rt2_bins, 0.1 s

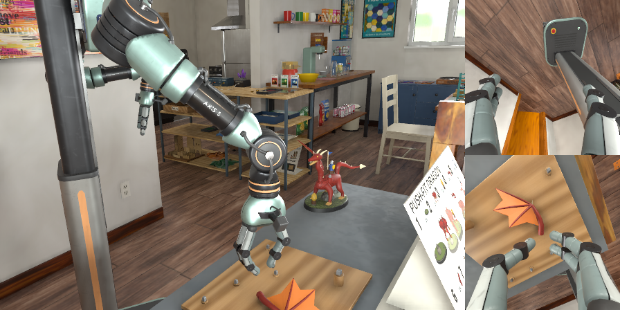R 211 -636 897, -4 -1 -100, -100 -2 4, 22, tips 0 -20 146, 12 19 147, -12 19 147. L 133 246 1007, -23 -1 -97, -15 -99 4, 126, tips 0 75 145, 12 -74 147, -12 -74 147. Base. Camera -84 -1225 1323, 36 89 -29, 92 -38 -3

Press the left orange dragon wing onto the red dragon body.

0 128 128 127 128 128 128 211 128 128 128 128 128 128 128 128 128 128 128 128 128 128 128 0 128 128 128 128 128 128 128 128 128 128 128 128
